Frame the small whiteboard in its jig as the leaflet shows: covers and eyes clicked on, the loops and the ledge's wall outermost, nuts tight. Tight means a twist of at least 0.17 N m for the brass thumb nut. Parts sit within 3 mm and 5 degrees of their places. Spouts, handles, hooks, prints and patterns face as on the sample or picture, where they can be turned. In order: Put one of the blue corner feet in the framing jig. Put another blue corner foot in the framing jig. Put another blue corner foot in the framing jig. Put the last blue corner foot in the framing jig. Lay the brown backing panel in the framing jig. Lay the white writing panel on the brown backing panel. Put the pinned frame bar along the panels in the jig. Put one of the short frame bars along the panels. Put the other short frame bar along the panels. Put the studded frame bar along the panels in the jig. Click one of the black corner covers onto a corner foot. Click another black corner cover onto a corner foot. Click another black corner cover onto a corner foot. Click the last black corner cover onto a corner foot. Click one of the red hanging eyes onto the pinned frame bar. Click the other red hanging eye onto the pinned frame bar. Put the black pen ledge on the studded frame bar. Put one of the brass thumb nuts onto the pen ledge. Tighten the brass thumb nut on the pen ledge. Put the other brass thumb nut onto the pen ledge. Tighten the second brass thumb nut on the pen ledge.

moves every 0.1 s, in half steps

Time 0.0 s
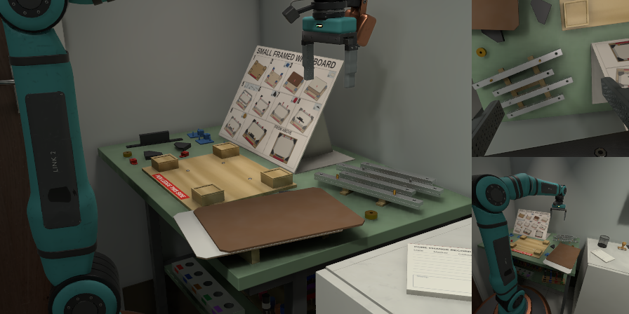C518 R545552534500600500445500584110

R497498501
R497498501 E492504
E475513
E459522
E458523
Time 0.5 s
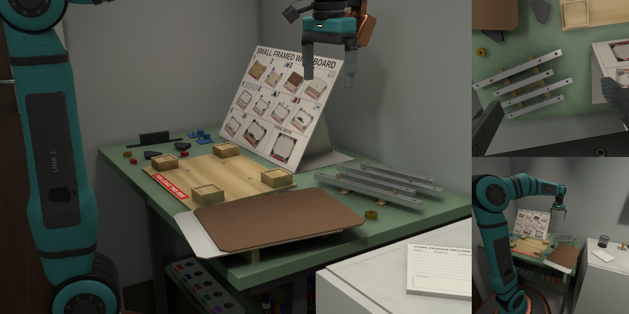C518 R545552534500600500445500584110

hold
hold
hold
hold
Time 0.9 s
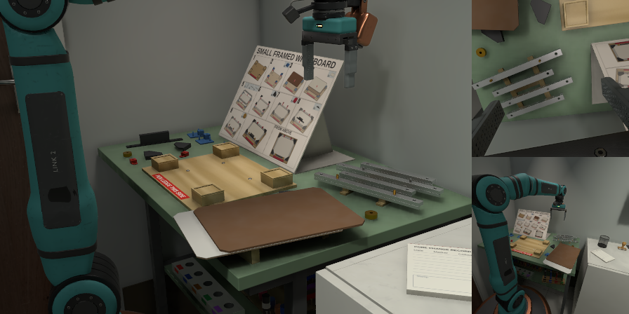C518 R545552534500600500445500584110

hold
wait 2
B498501500
B490503500
B479507500
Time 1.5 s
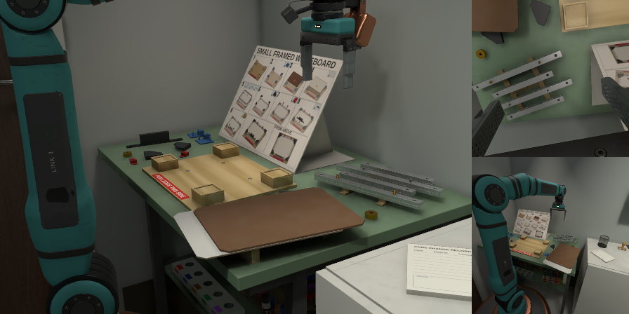C518 R543552534500600500445500584110

B466511500
B456514500
B446517499
B440519499
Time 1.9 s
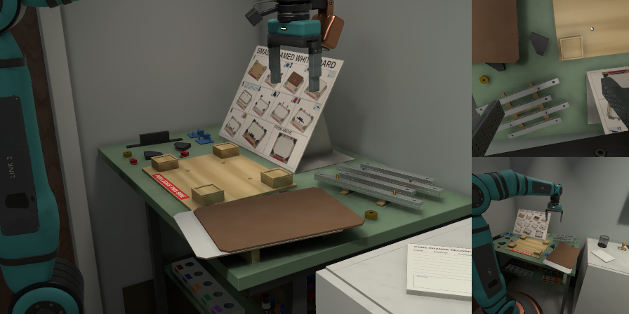C518 R524552528500600500445500584110

B436521500
B434521500
B435521500
B438520499
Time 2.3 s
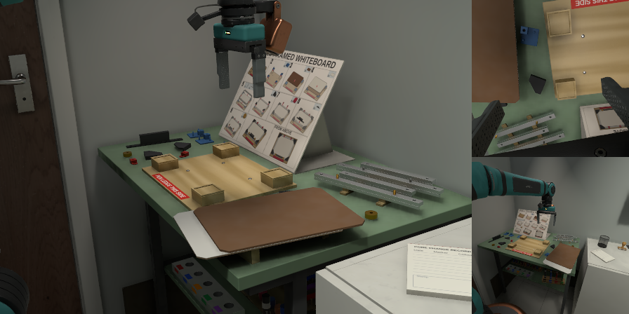C518 R497551520500600500445500584110

B444518500
B451515500
B461512500
B472509499
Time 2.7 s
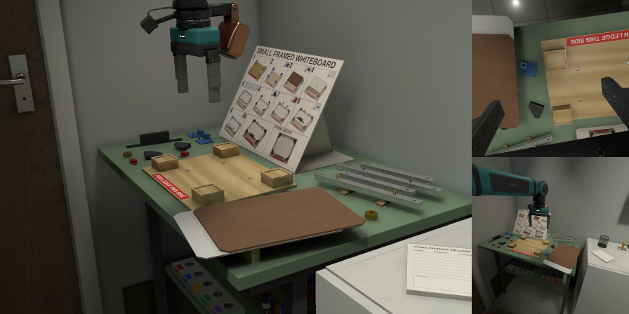C518 R478551515500600500445500584110

B485505500
hold
hold
hold
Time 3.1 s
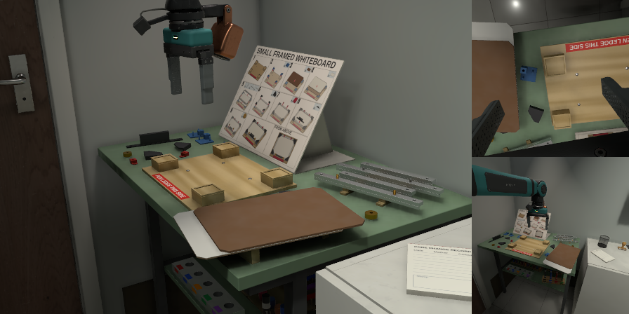C518 R476552515500600500445500584110

hold
hold
hold
hold
R497480501500498500460
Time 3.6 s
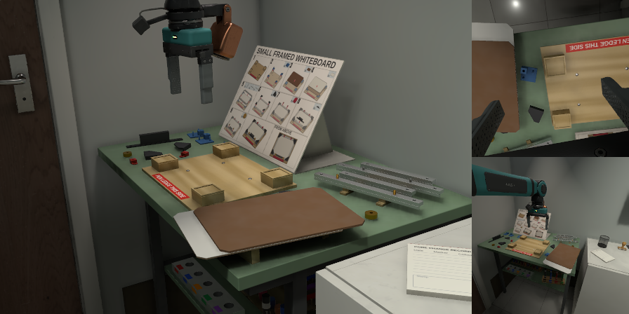C518 R476552515500600500445500584110

R498464503500496500460
R498456518500492500460
R496460538500486500463
R496482570500476500500
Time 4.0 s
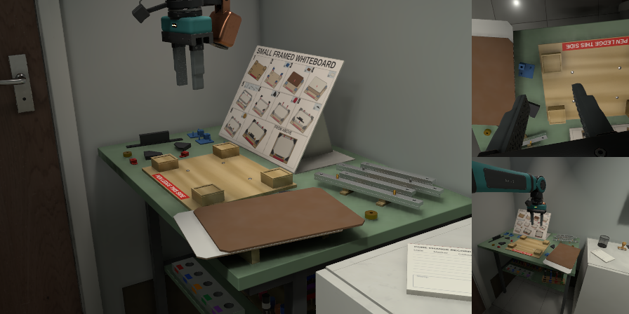C518 R475546518500600500441500581047

R496502600500468500500
R496526622500460500500
R495542633500456500500
R494552638501454499500
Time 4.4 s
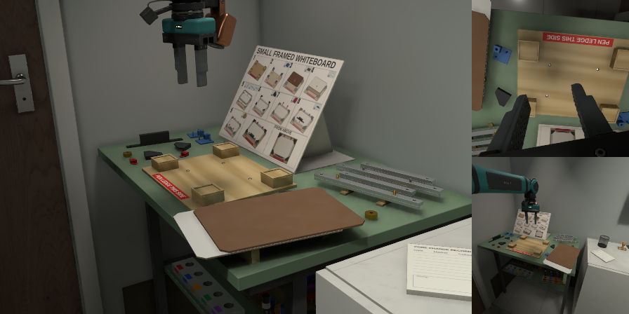C518 R475550535500600499426500567047

R494556640501454499500
R494558640503454500500
R494560640501454502500
R495560640501454502500
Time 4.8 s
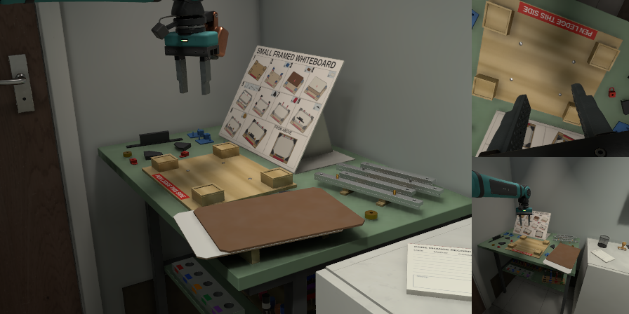C518 R475558554500600499414500550047

R494560640502454499500
R497558640502454499500
R494558639502454499500
R495558640502454499500
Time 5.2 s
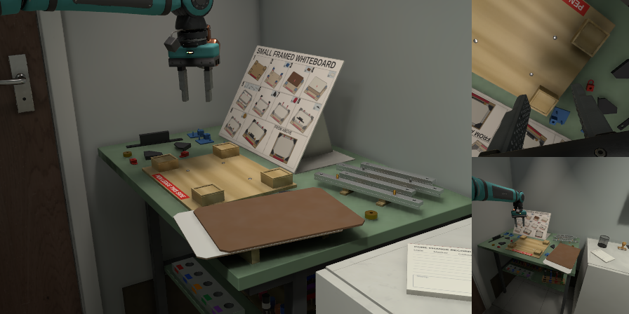C518 R474568578500600499403500525047

R495560639502454501500
R496560638502454500500
R496558638502454500500
R496560639500454500500
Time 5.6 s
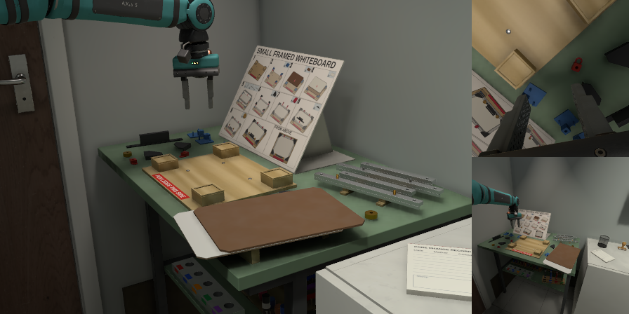C518 R474576597500600500400500504047

R495560640502454500500
R495560638502454500500
R496560636502456500500
R497564627502456500500
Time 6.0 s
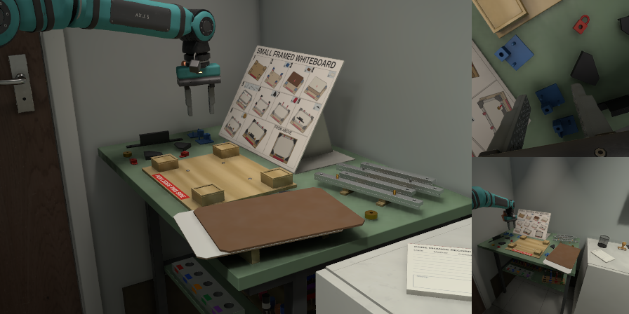C518 R473587621500600500403500476047

R497568614500460500500
R496566582500466500500
R497558552502476501500
R497538525502486501500
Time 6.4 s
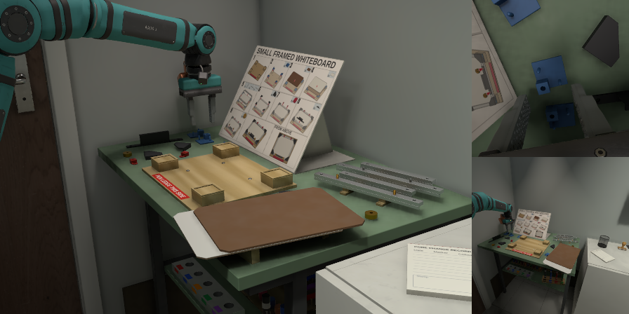C518 R473597634500600500408500460047

R499520508
hold
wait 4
R500494496
hold
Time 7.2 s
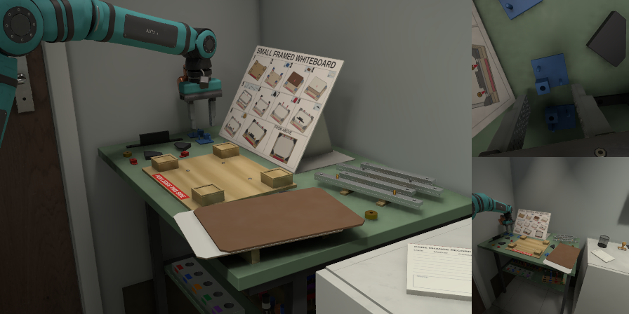C518 R473599635500600500409500458047

hold
R500504496
R500516496
R500530496
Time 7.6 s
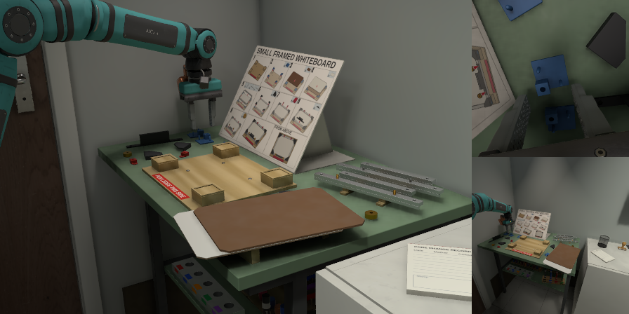C518 R473599634500600500409500458047

R500538496500502500500
R500538496
R500532496
R499520497
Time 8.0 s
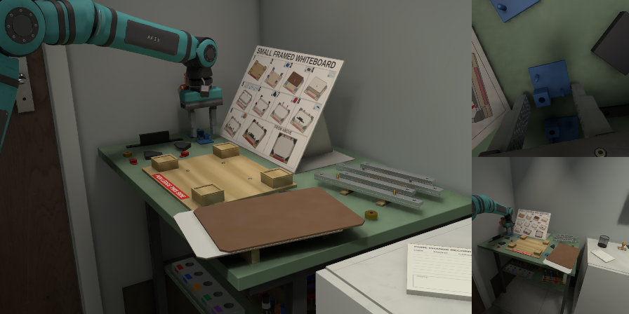C518 R473605634500600500409500459047

hold
hold
hold
hold
R501498498500500500460
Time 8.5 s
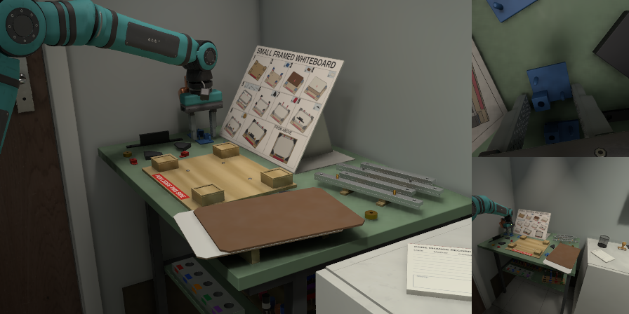C518 R473607634500600500409500459047

R501498498500500500460
R501496498500500500460
hold
R499496497
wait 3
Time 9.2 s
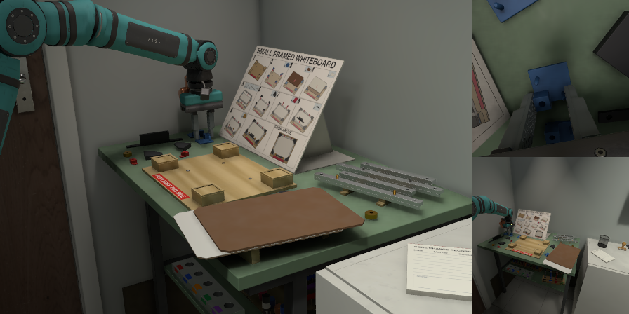C518 R473607634500600500409500459032

hold
R499482497
R500464496
R505446485501498498500
R512436468
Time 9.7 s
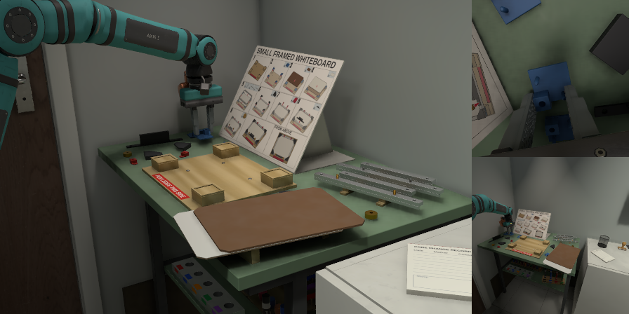C518 R473602633500600500409500459032

R524436441500496500500
R534440415500496500500
R543450392
R548460379500496500500
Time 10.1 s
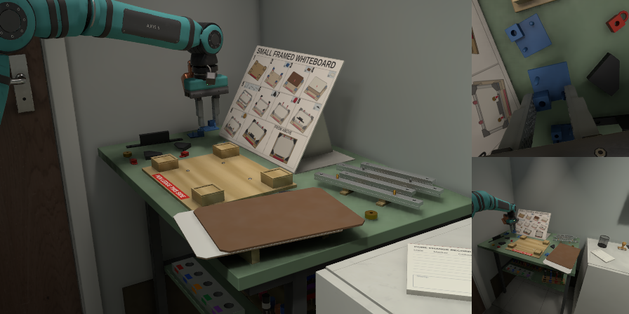C518 R479594621500600500410500457032

R549470373500496500500
R551478374500494500500
R544492386
R538506405
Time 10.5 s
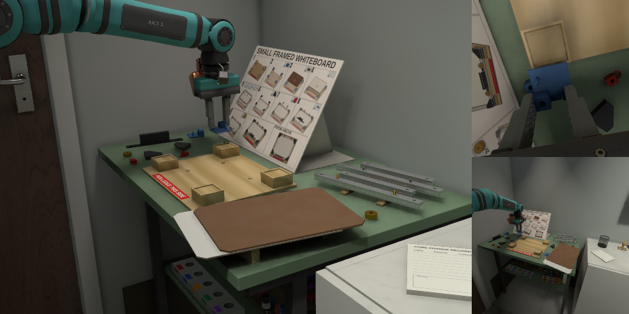C518 R486591603500600501411500455032

R525520437498498499500
R515528463
R506522483
R502514492
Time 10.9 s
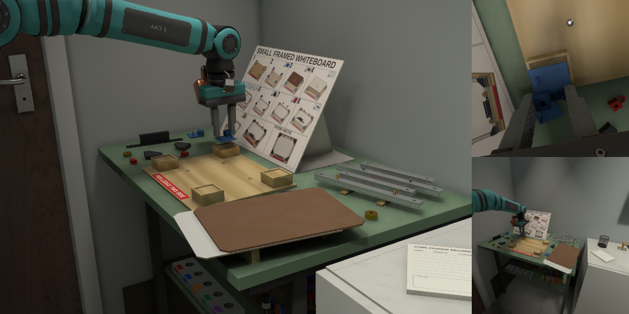C518 R489595597500600500411500454032

hold
hold
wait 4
R497498501
hold
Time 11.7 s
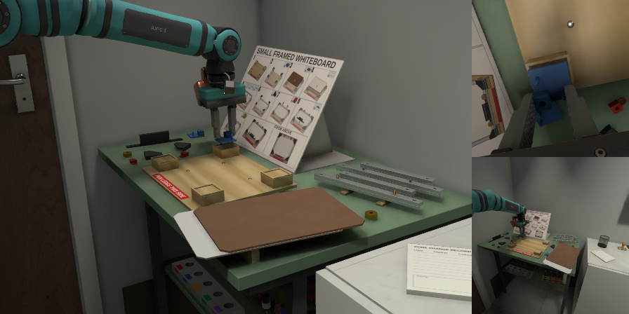C518 R489595596500600500411500454032

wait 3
R498498499
R498502499
R498506499
R498510499
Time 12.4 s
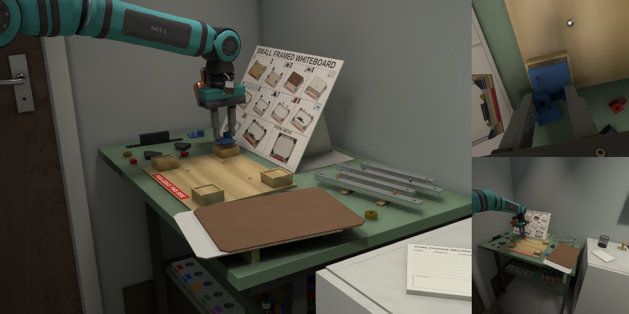C518 R489596597500600500411500454032

R498510499
R498510499
R498510499
R498512499
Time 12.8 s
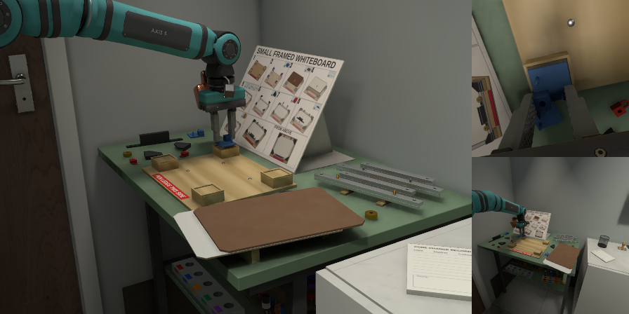C518 R489598597500600500411500454032

hold
hold
R499500497
hold
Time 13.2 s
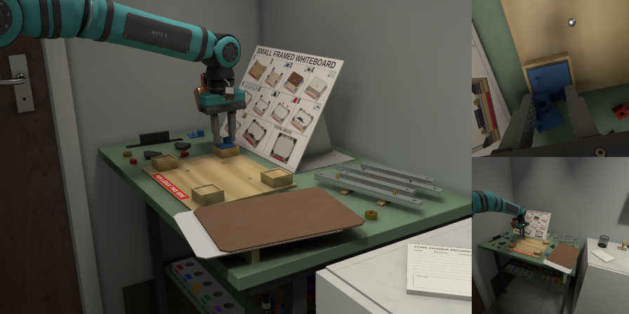C518 R489599597500600500411500454032

hold
hold
R498498499500500500510
R498498499500500500508
hold
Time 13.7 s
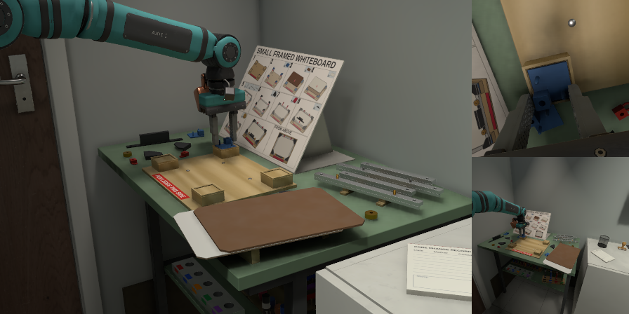C518 R489600597500600500411500454040

hold
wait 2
R498482499500498500507
R499466502
R500458513500490500500
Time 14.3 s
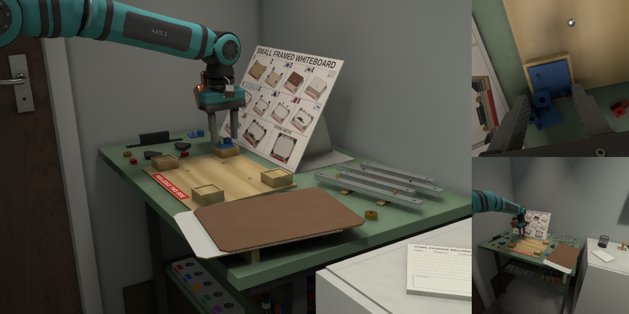C518 R489597597500600500412500453047

R502464530500484500500
R506484553500474500500
R507504566500470500500
R507520558502472501500
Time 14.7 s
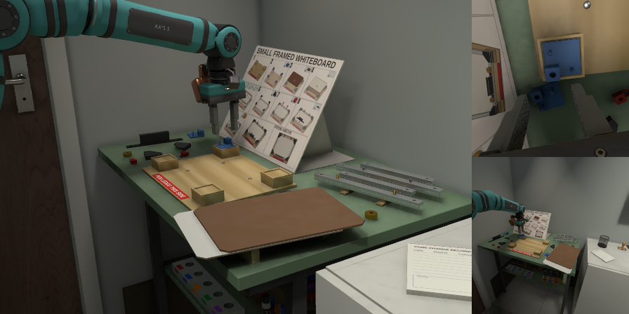C518 R489595604500600500418500442047

R504528541502478501500
R502520521
R498512509501494498500
R499504502
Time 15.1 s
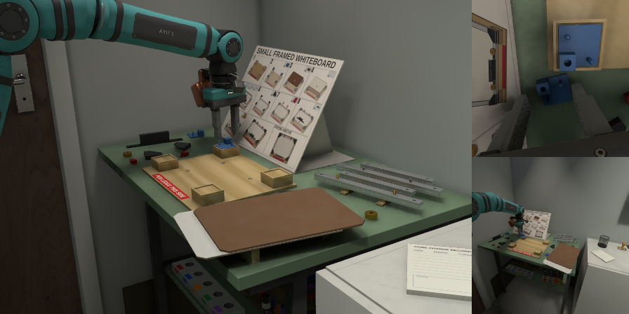C518 R490598609500600500423500437047

hold
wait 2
R500506497
R500518497
R498532499
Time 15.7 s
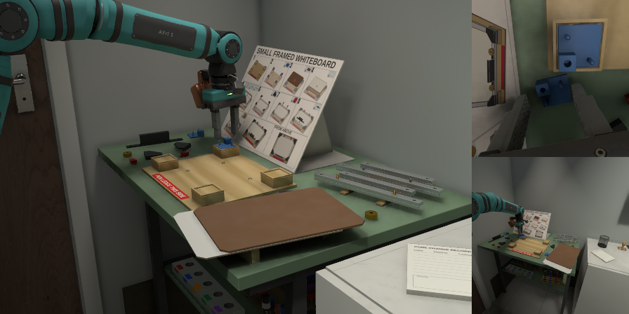C518 R490599608500600500423500437047

R500540500
R498540499
R498532499
R498520499
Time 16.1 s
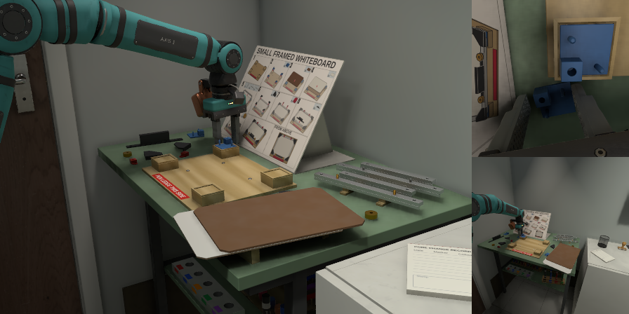C518 R490606609500600500423500437047

hold
hold
hold
hold
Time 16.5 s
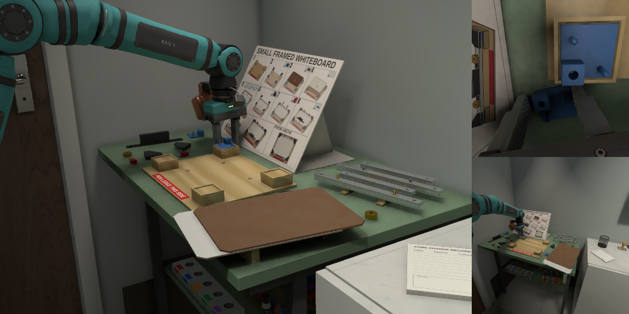C518 R490607609500600500423500437047

R500498497500500500460
R500498497500500500460
R500496497500500500465
hold
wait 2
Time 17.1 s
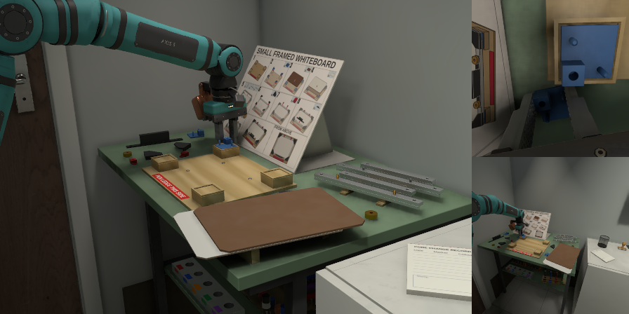C518 R490607608500600500423500437033

R498478499
R500456497
R505424488500502500500
R510402475500504500500
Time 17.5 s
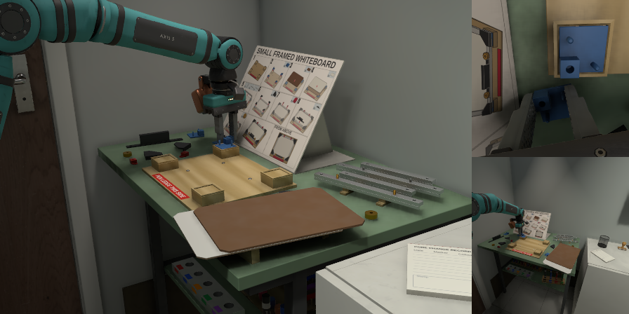C518 R490601608500600500422500437033

R519396451500508500500
R529402426500508500500
R539422399500510500500
R548440378500510500500
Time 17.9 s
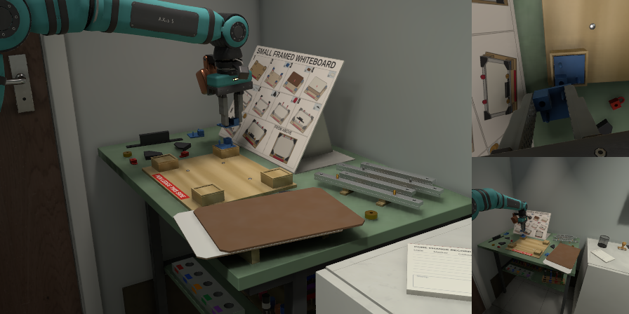C518 R494588599500600500420500440033

R555462364500510500500
R558478356500510500500
R560488354498510499500
R558494353498510499500
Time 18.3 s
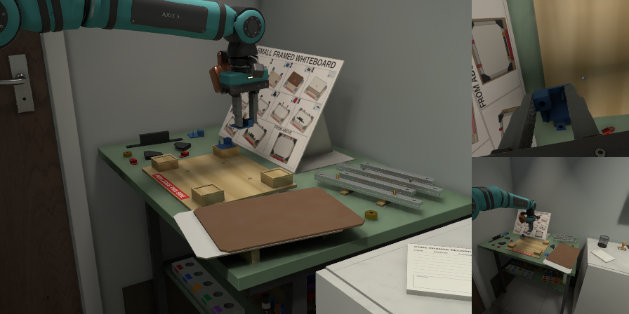C518 R504583576500600501417500445033

R558498353498510499500
R557504354498510499500
R559512355500510500500
R556522359500510500500
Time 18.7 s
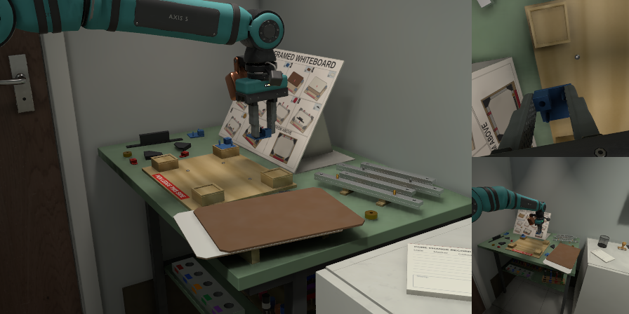C518 R513584553500600501414500449033

R549536375500510500500
R541550397498508499500
R526558430498506499500
R515556460498504499500
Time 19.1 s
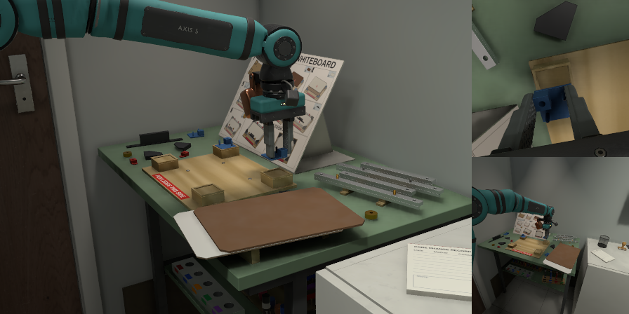C518 R520592538500600501412500453033

R505540482
hold
hold
hold
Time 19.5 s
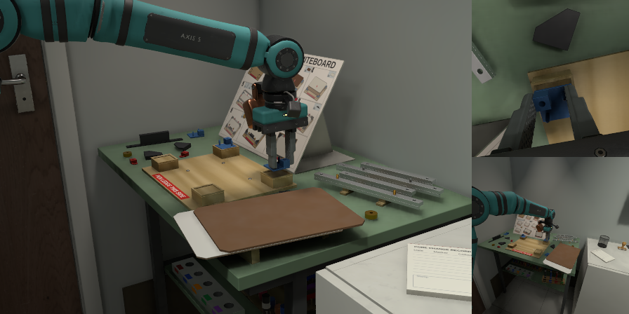C518 R520596536500600500411500454033

hold
hold
hold
hold
R496496503
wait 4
R497500501
R497504501
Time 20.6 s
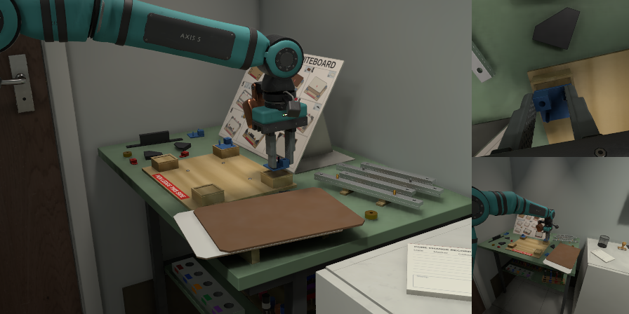C518 R520596537500600500411500454033

R497508501
R497510501
R497510501
R497510501
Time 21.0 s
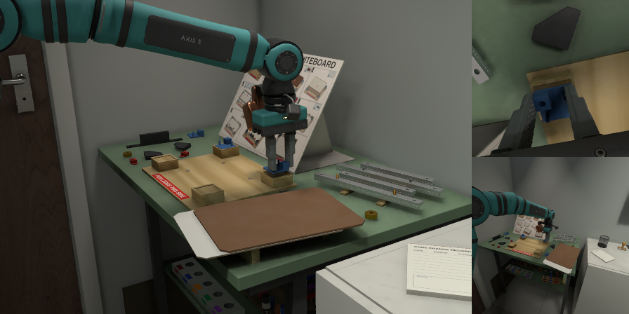C518 R520598537500600500411500454033

R497510501
R498510499
R498508499
hold
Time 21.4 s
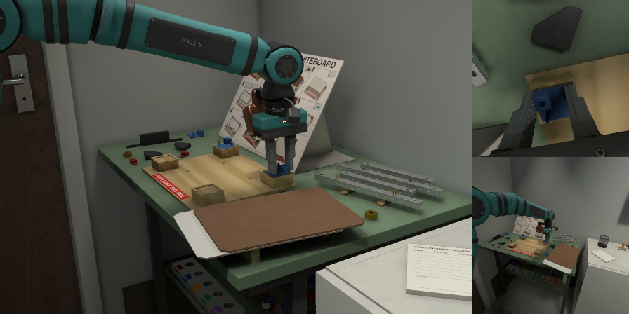C518 R520600537500600500411500454033

hold
R497498501
hold
hold
R497498501500500500510
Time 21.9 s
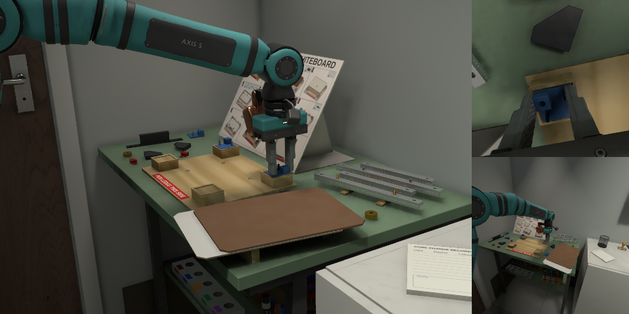C518 R520600537500600500411500454033

R497498501500500500508
hold
hold
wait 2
R497478501500498500507
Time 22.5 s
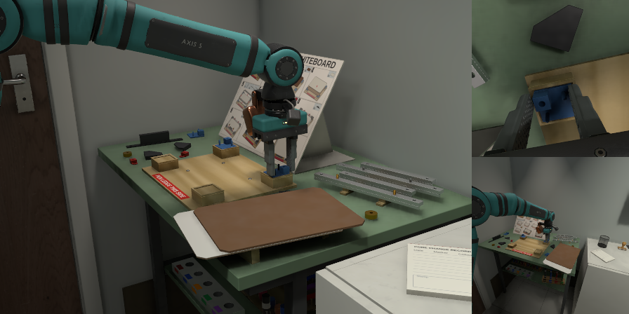C518 R520600537500600500411500454041

R495460504500496500500
R489446521500488500500
R479442543500480500500
R465452577500470500500
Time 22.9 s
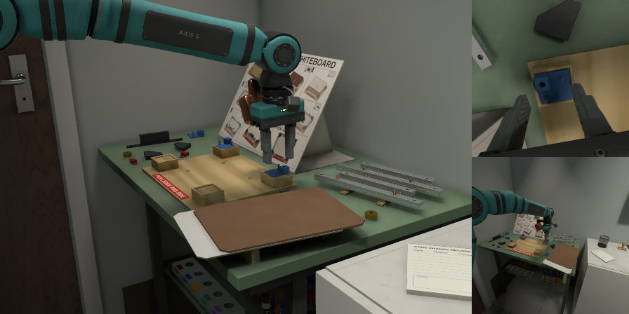C518 R518593540500600500415500448048

R450464605500462500500
R441478626500456500500
R435488636500452500500
R434496639500450500500
